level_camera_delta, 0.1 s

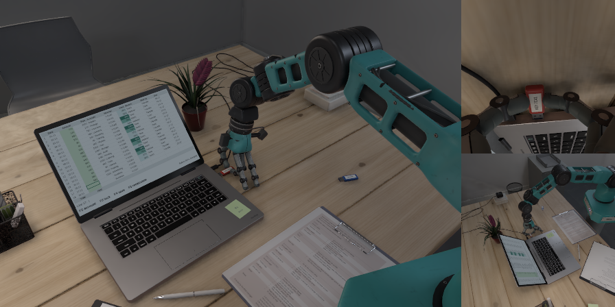R 4 671 761, -20 96 -18, 60 -2 -80, 11, tips 0 -16 108, 19 87 107, 0 10 110, -19 88 107. Camera 676, 1 63 78, 100 -1 0

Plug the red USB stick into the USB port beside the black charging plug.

R499499499500500500489t500517488i500500500m500474478r500500500
